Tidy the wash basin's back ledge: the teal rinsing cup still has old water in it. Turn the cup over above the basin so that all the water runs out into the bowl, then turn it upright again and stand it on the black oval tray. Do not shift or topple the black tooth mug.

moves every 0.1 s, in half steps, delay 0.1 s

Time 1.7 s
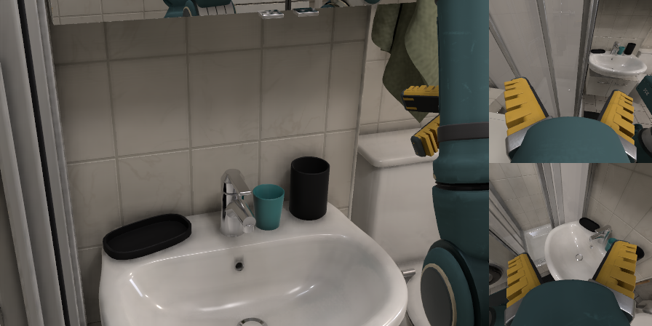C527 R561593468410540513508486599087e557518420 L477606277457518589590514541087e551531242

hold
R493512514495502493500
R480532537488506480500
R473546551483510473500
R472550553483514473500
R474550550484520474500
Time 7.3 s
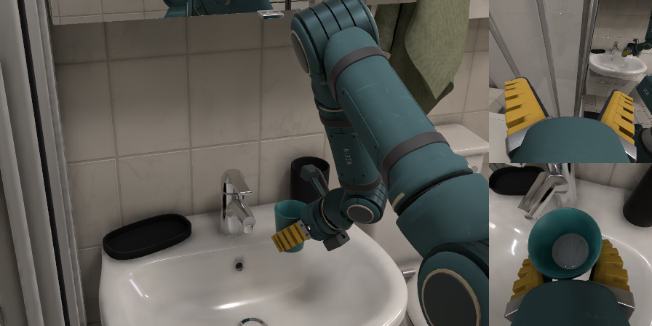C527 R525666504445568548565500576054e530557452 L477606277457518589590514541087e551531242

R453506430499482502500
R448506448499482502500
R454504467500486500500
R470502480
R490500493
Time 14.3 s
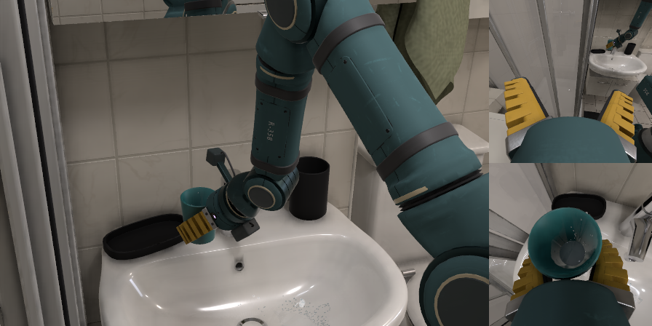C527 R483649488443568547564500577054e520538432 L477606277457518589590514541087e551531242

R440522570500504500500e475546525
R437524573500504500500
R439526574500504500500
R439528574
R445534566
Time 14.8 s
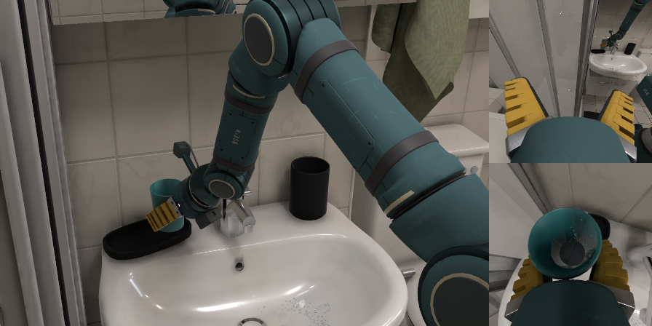C527 R468655505445568548566500576054e515551439 L477606277457518589590514541087e551531242

R449538559
R458542546
R468546535
R479546523
R488544514500502500500
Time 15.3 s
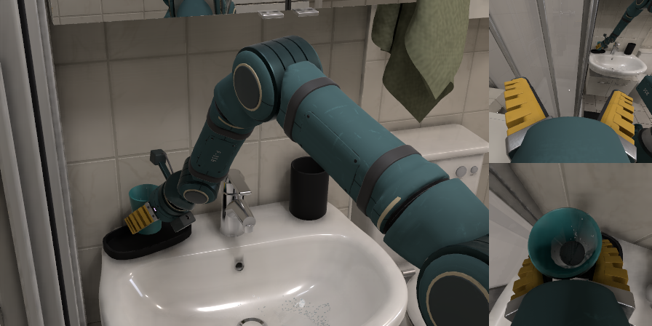C527 R455667520445568548566500575054e512569448 L477606277457518589590514541087e551531242

R495534504
R497524501
R497512501
hold
hold
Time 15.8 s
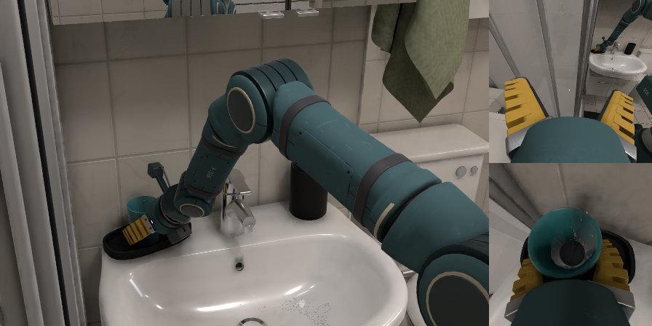C527 R454673522445568549566500575054e509577449 L477606277457518589590514541087e551531242

R503504499500500500531
hold
hold
R500502500
hold
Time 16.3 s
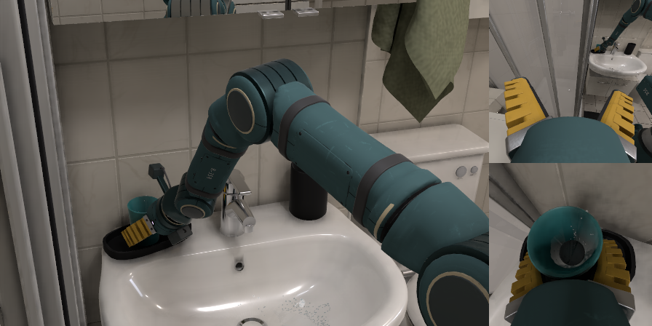C527 R454674521445568549566500575063e509578449 L477606277457518589590514541087e551532242

hold
R508488493
R525470479
R537450468
R543438462
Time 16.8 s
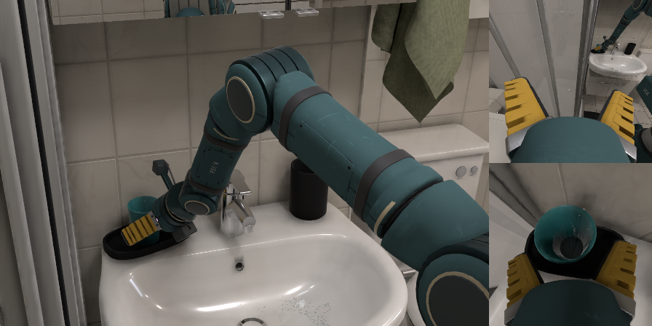C527 R458669519445568549567500575087e509573448 L477606277457518589590514541087e551532242

R546430459
R546426456
R544424460
R540428462
R529448475
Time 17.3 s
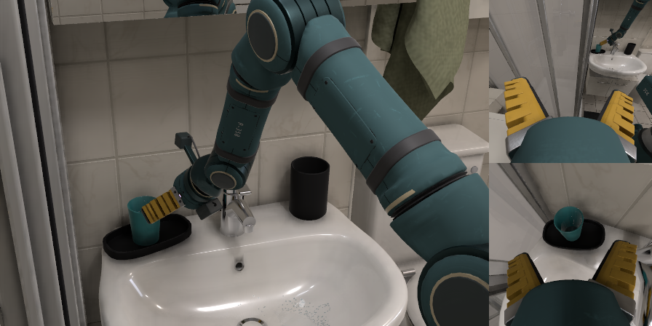C527 R470649507445567549567500575087e516550439 L477606277457518589590514541087e551532242

R511476488
hold
hold
hold
hold
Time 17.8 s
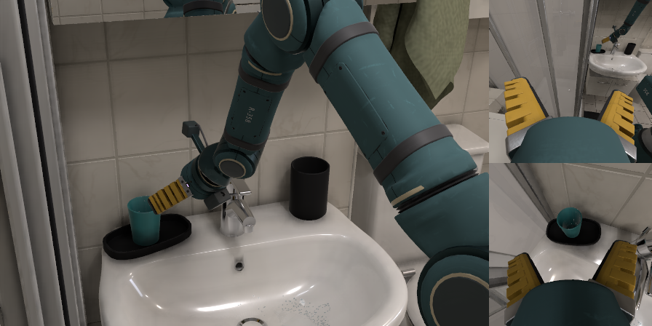C527 R472645505445568549566500575087e520543436 L477606277457518589590514541087e551532242

hold
hold
hold
hold
hold
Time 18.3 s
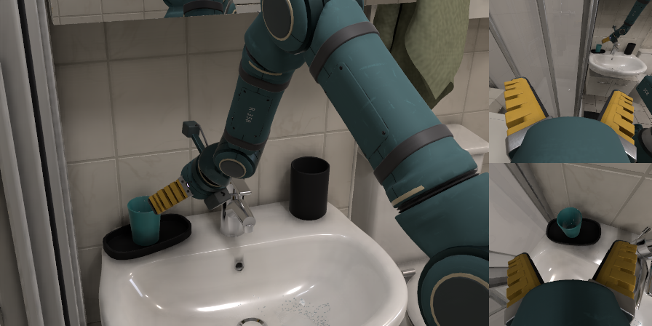C527 R473645505445568549566500575087e520543436 L477606277457518589590514541087e551531242

hold
hold
hold
hold
hold
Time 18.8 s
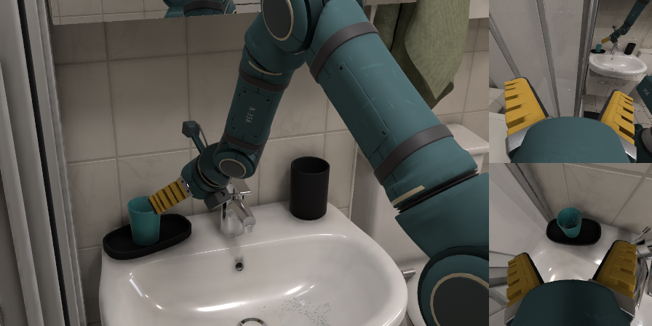C527 R472645505445568549566500575087e520543436 L477606277457518589590514541087e551531242

hold
hold
hold
hold
hold
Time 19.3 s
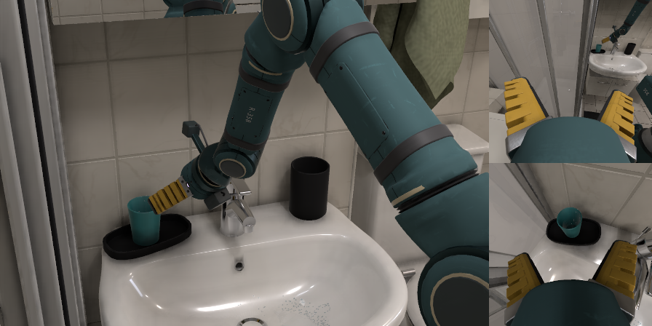C527 R472645505445568549566500575087e520543436 L477606277457518589590514541087e551531242

done
